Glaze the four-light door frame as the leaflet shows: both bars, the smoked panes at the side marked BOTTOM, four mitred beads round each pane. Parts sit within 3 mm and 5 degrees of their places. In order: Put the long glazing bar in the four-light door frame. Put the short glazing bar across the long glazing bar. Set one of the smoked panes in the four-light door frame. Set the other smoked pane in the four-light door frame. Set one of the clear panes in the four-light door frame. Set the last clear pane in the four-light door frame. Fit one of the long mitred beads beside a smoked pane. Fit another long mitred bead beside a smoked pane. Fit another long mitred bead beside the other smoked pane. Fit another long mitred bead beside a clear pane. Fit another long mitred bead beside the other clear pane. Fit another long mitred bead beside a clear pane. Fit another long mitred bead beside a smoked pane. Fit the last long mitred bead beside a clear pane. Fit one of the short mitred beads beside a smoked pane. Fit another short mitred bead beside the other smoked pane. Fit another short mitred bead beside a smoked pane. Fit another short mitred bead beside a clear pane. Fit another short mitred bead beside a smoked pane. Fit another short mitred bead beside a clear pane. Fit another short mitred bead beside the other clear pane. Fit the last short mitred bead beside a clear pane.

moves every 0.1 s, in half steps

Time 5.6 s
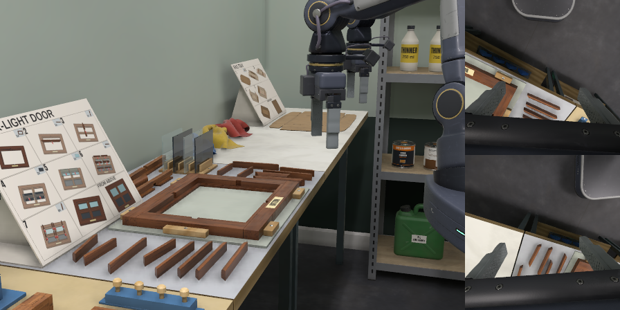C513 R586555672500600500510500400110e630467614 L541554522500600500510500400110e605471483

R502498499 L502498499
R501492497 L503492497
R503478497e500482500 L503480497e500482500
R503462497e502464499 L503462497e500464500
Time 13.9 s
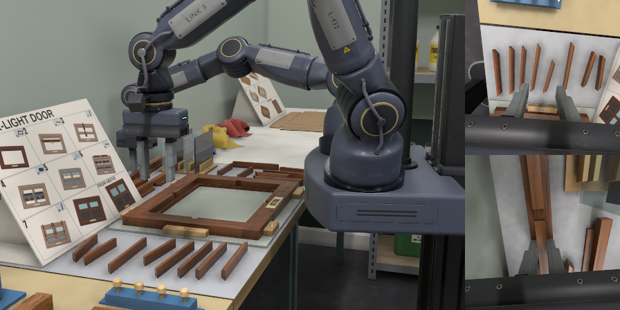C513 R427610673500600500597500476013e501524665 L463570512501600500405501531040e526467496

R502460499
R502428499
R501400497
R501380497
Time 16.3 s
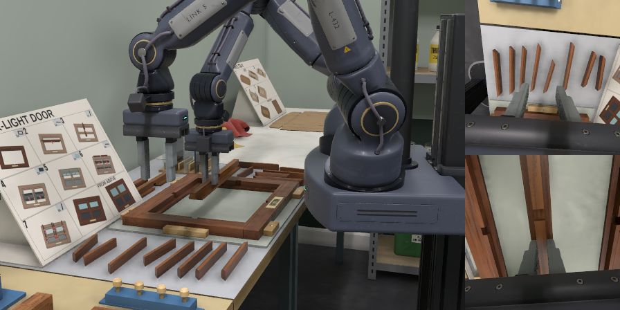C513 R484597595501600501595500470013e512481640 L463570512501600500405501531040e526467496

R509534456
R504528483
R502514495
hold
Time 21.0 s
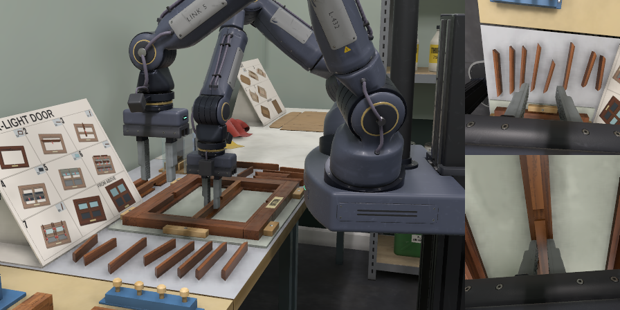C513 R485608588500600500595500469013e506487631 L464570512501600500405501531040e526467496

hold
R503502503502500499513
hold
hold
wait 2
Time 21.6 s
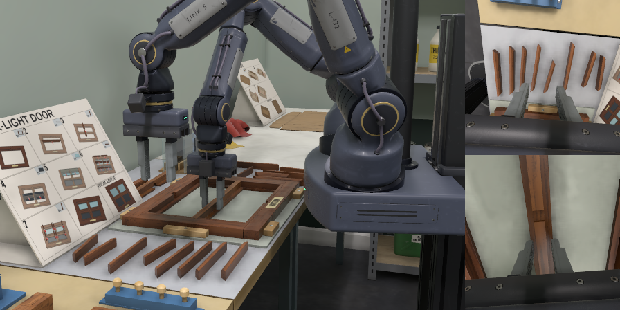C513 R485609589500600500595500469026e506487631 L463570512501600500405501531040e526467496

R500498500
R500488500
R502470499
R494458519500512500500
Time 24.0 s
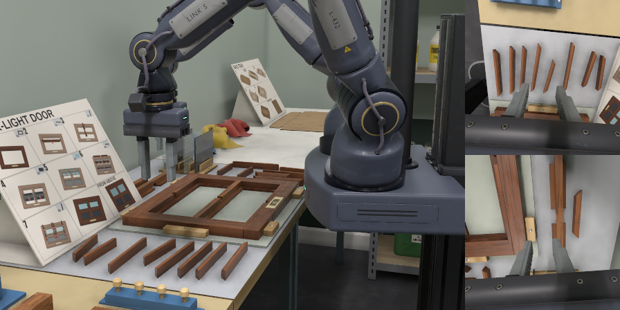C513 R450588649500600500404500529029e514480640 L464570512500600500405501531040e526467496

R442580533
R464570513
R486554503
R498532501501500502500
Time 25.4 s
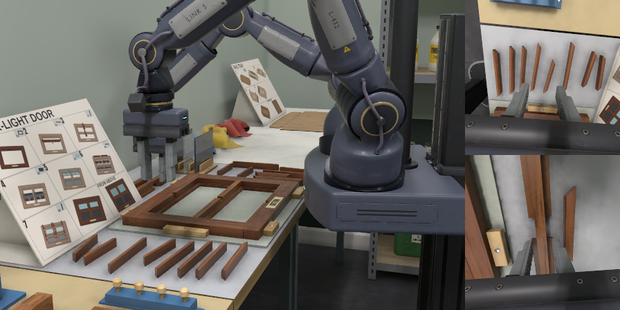C513 R443610652500600501404500530029e501498642 L463570512501600500405501531040e526467496

hold
R502498499
hold
hold
R500494500
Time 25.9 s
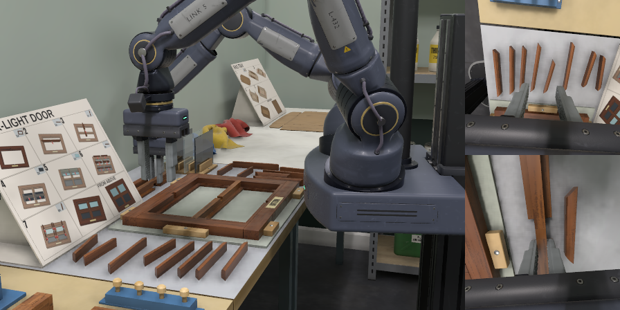C513 R443610652500600501404500529013e500499642 L464570512501600500405501531040e526467496

R502482499
R502464499
R508432499
R520412497
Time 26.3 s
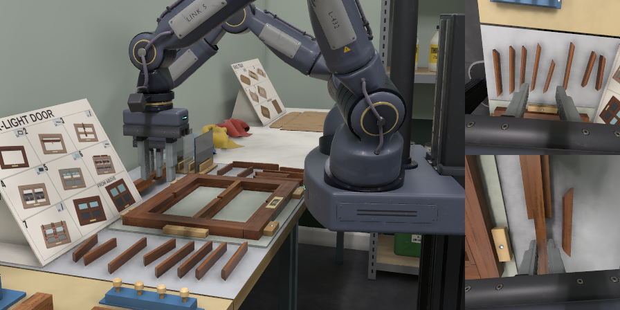C513 R443603651500600501404500529013e503494641 L463570512501600500405501531040e526467496

R559428482
R601464466
R625488453e564428493
R623498447499498498500e557442491
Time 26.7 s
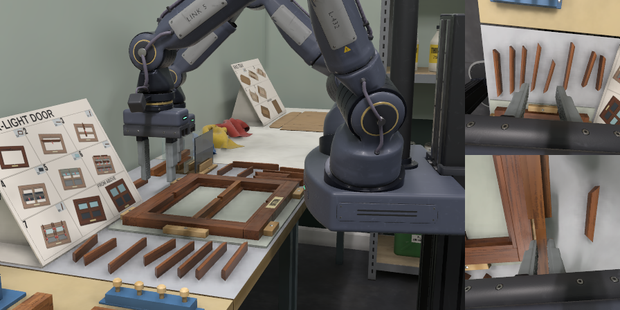C513 R460594645500600501404499530013e515478640 L464570512501600500405501531040e526467496

R598502442499486498500e539460485
R567506440499472498500
R538506447500456500500
R524506457500448500500
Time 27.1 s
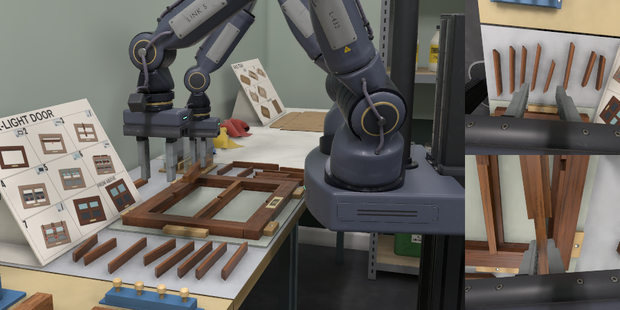C513 R475595634500600501401500512013e521472637 L464570512501600500405501531040e526467496

R517504459498442501500
R513504461497442499500
R510504460499442498500
R512506457500440500500
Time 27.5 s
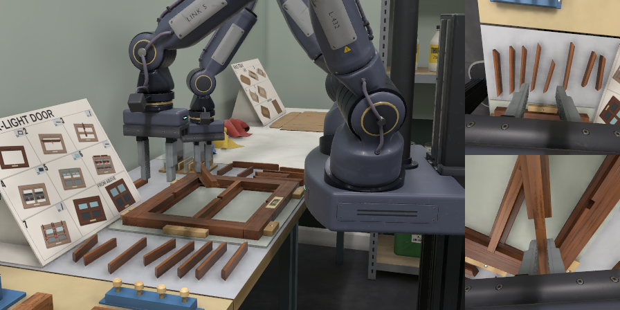C513 R478596625500600500404500471013e521472636 L464570512501600500405501531040e526467496

R512506459500442500500
R512506459500442500500
R512504459500442500500
R512504459498442501500
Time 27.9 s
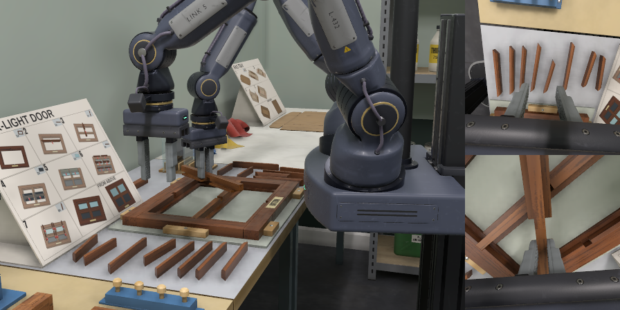C513 R480597618500600501421500438013e519473635 L464570512501600500405501531040e526467496

R512504459498442501500
R512506457500442500500
R514510452500446500500
R513514450500454500500
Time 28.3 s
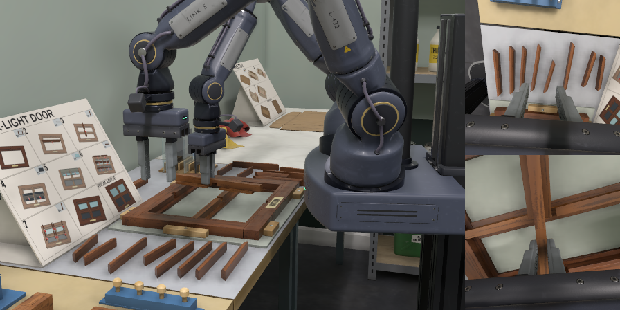C513 R482599608500600500457500410013e517475632 L464570512501600500405501531040e526467496

R511518462500472500500
R507522478
R505516492
hold
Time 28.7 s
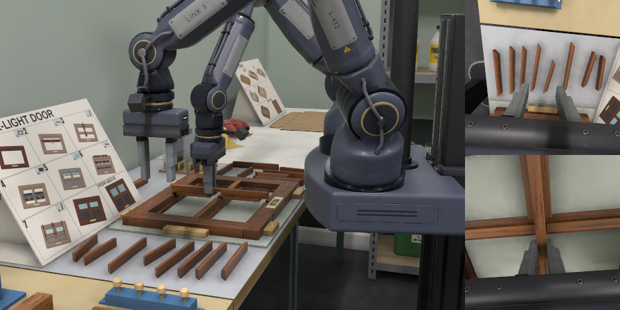C513 R483603602500600500469500405013e514477628 L463570512501600500405501531040e526467496

hold
hold
R503502501499500498500
R502504499499500496500
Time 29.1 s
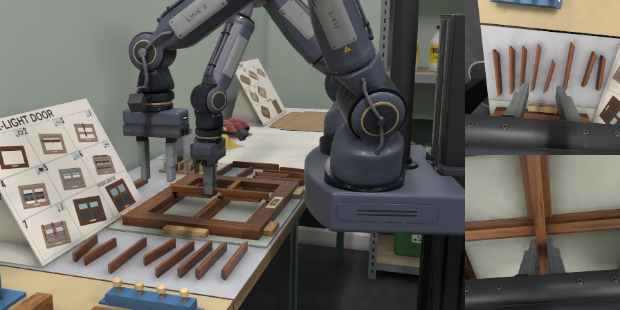C513 R484604602501600500469500405013e514477628 L464570512501600500405501531040e526467496

R502506499
R501504502
R499504503
R499502503
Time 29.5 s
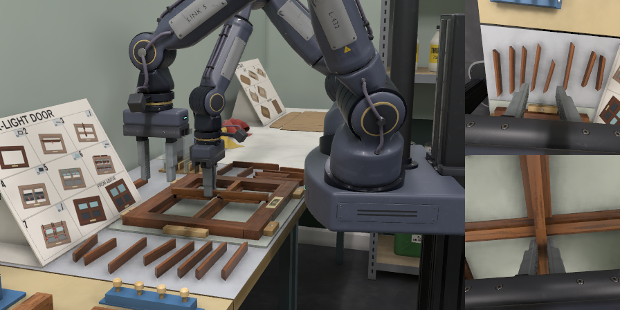C513 R483605602502600500469500405013e513479629 L464570512501600500405501531040e526467496

R499502503501500502500
R501502502501500504500
hold
hold
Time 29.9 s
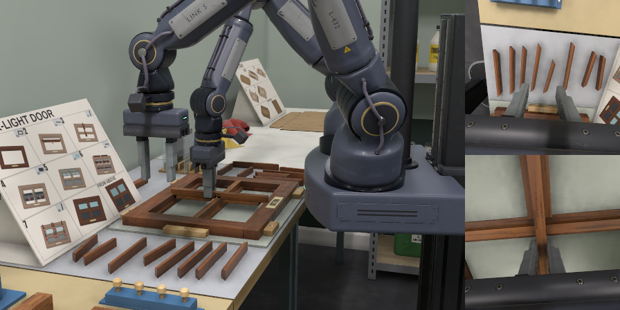C513 R483605602500600500469500405013e513479627 L464570512501600500405501531040e526467496

hold
R503504501
R503508501
R504508500
R504506500
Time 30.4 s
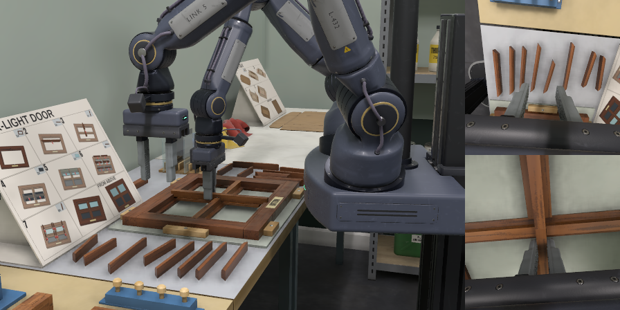C513 R483607602500600500469500405013e512479627 L463570512501600500405501531040e526467496

R503506501
R501506502
R501506502
R503504501
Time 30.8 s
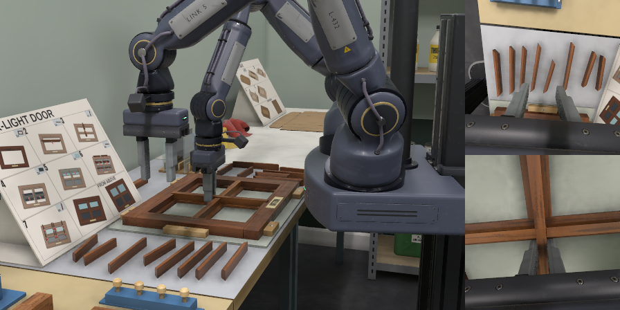C513 R483608602500600500469500405013e511480626 L464570512501600500405501531040e526467496

R503502501
hold
hold
R503500501500500500513
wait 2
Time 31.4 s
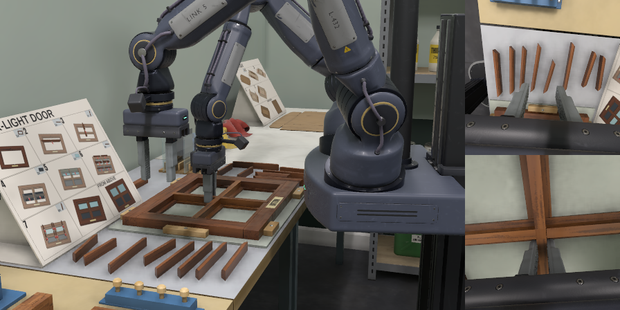C513 R483609602500600500469500405013e511480626 L464570512501600500405501531040e526467496

hold
hold
hold
R502488499e503498514
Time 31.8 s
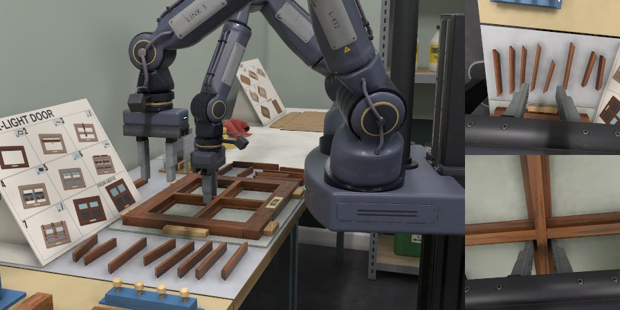C513 R483609602500600500469500405026e511481626 L464570512501600500405501531040e526467496

R502470499e514486520
R499450515500502500494
R498436539500504500500
R493436573498518501500
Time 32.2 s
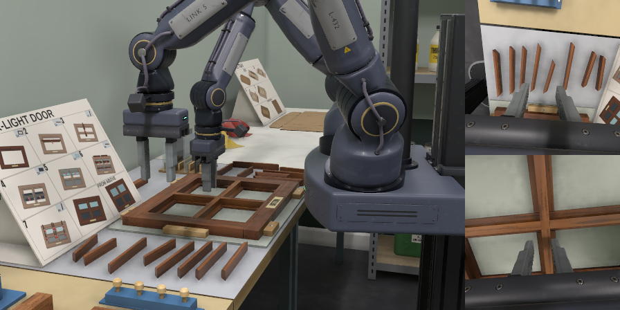C513 R483600605500600501468501405026e516475632 L464570512501600500405501531040e526467496

R489448602498538501500
R489462618500556500500
R489466618502568499500
R488468611500570500500
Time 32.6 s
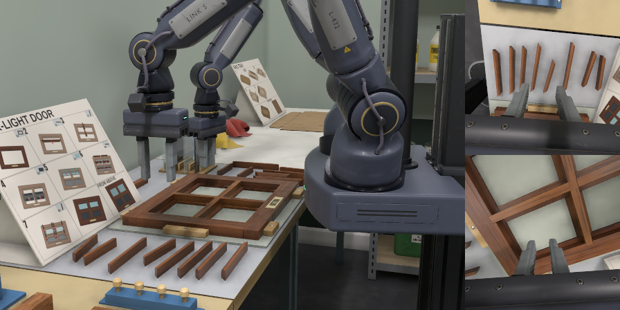C513 R480591627500600500437500422020e526470644 L464570512501600500405501531040e526467496

R488466611500572500500
R488466611500572500500
R489468607500570500500
R490468609502570499500
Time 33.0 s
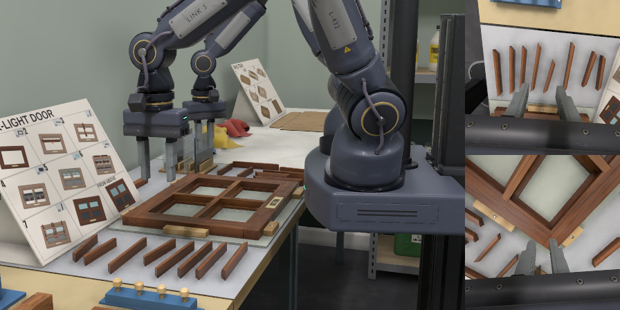C513 R478584650500600500407500463020e532468651 L464570512501600500405501531040e526467496

R490468609502570499500
R490466611500570500500
R489466613500568500500
R489470613503558501500
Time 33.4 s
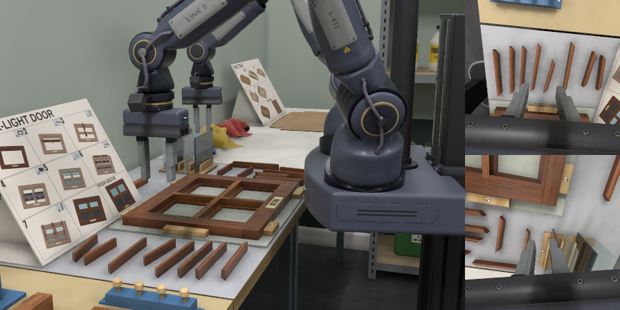C513 R475577673500600499401500513020e534469655 L464570512501600500405501531040e526467496

R490482604503538501500
R494500579500520500500
R497520544500508500500
R499526513
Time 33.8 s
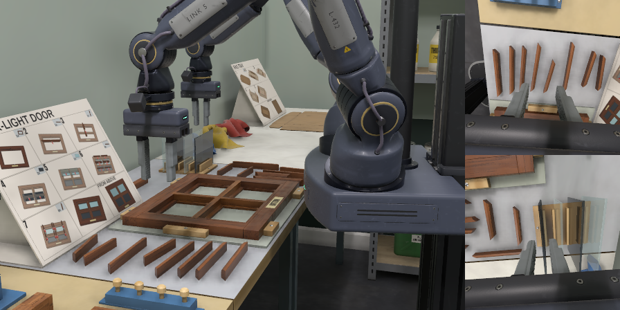C513 R474577689500600500405500531020e531473659 L464570513501600500405501531040e526467496

hold
hold
hold
hold
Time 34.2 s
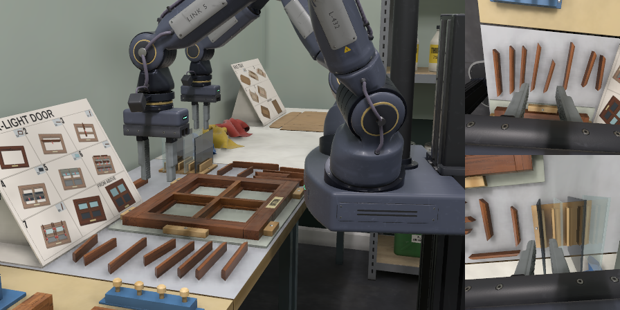C513 R473579689500600500405500531020e530474659 L464570512501600500405501531040e526467496

hold
hold
R501498497
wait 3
R504514499
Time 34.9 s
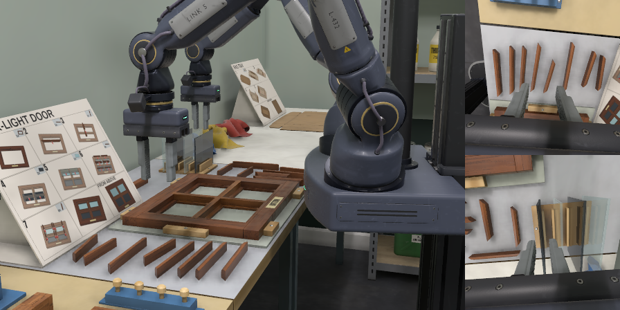C513 R473579689500600500405500531020e530474659 L464570512501600500405501531040e526467496

R504530499
R504540499
R504536499500500500480e488518513
R504524500e493512511
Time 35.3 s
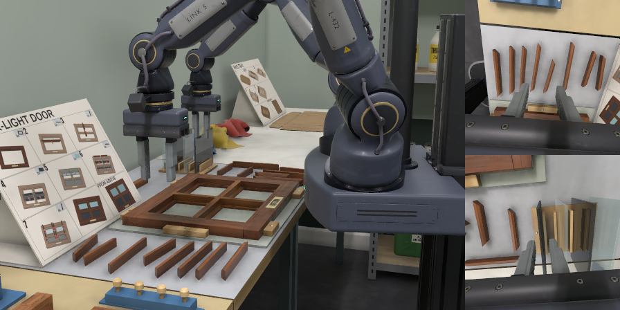C513 R474587689500600500405500531020e527477661 L463570512501600500405501531040e526467496

hold
hold
hold
hold
R502496499
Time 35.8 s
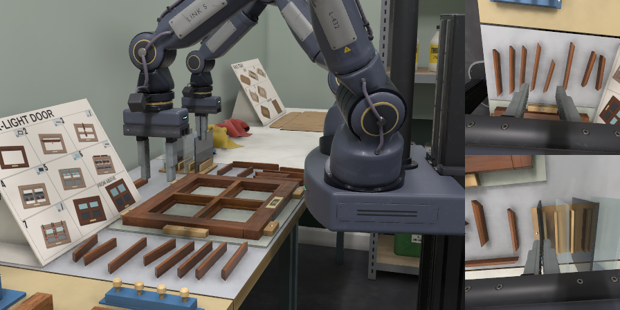C513 R474587689500600500405500531003e527477661 L464570512501600500405501531040e526467496

R502482499
R501462497
R503438486
R509428467
